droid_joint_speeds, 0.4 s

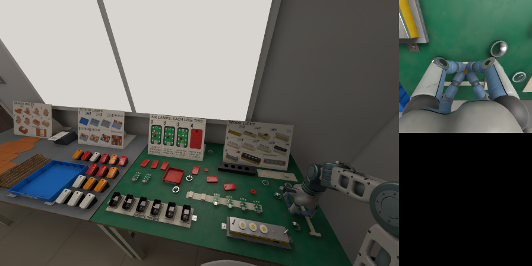R joints 86 -76 19 115 0 47 36, 418 -229 38, 0 0 -100, 69 -72 0, 12, tips 0 -15 156, 15 0 155, 0 16 155, -17 0 155. Torso joints 521. Base. Camera 28 176 711, 81 13 -57, 15 -99 0

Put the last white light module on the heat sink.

[0.01, -0.25, -0.58, 0.26, 0.00, 0.32, 0.24, 1.00, 0.000, 0.008, -0.005, -0.013, 0.000, -0.007, 0.000, -0.013, -0.007, 0.013, 0.000, -0.009, 0.000, 0.000, 0.000, 0.000]
